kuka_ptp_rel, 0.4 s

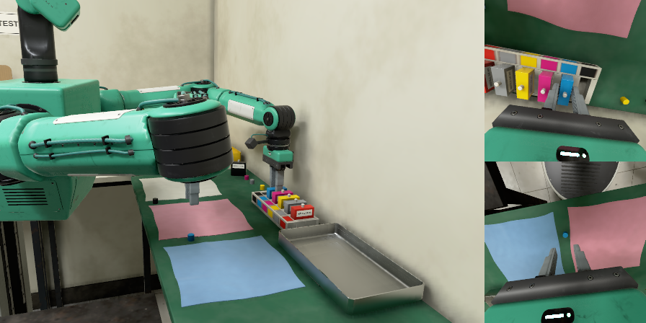R joints 100 36 -90 130 100 -89 81, 400 -99 111, 0 0 -100, -23 97 0, 34. L joints 95 28 -97 87 95 -84 72, 644 107 58, 0 -2 -100, -22 97 -2, 26. Torso joints 504. Base. Camera 409 -997 428, 12 96 -25, 99 -11 2

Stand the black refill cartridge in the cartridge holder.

L: PTP_REL {A1 1.93, A2 0.31, A3 1.56, A4 0.13, A5 1.50, A6 -2.57, A7 -0.07}
